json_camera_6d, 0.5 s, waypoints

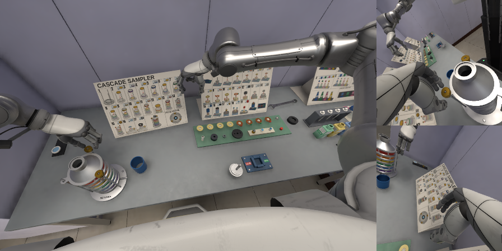R 12 -148 616, 0 59 81, -93 -29 21, 57, tips 13 14 134, 25 88 136, 7 88 135, -11 44 71. L -377 73 534, 0 59 81, -98 14 -11, 31, tips 14 -26 134, 26 -73 136, 7 -74 135, -11 -44 71. Base. Camera 1483, 0 -59 -81
{"right": {"position": [0.012, -0.148, 0.616], "rotation": [-0.362, 0.755, -0.547, -0.932, -0.293, 0.212], "gripper": 0.057, "thumb": [0.013, 0.014, 0.134], "index": [0.025, 0.088, 0.136], "middle": [0.007, 0.088, 0.135], "ring": [-0.011, 0.044, 0.071]}, "left": {"position": [-0.377, 0.073, 0.534], "rotation": [0.181, 0.794, -0.580, -0.983, 0.144, -0.110], "gripper": 0.031, "thumb": [0.014, -0.026, 0.134], "index": [0.026, -0.073, 0.136], "middle": [0.007, -0.074, 0.135], "ring": [-0.011, -0.044, 0.071]}, "base": [0.000, 0.000, 0.000]}

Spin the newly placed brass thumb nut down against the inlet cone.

{"right": {"position": [0.013, -0.147, 0.614], "rotation": [-0.362, 0.756, -0.546, -0.932, -0.294, 0.210], "gripper": 0.057, "thumb": [0.012, 0.014, 0.134], "index": [0.025, 0.088, 0.136], "middle": [0.007, 0.087, 0.135], "ring": [-0.011, 0.044, 0.071]}, "left": {"position": [-0.378, 0.086, 0.523], "rotation": [0.181, 0.796, -0.578, -0.984, 0.144, -0.110], "gripper": 0.029, "thumb": [0.014, -0.028, 0.134], "index": [0.026, -0.072, 0.135], "middle": [0.007, -0.073, 0.135], "ring": [-0.011, -0.044, 0.071]}, "base": [0.000, 0.000, 0.000]}
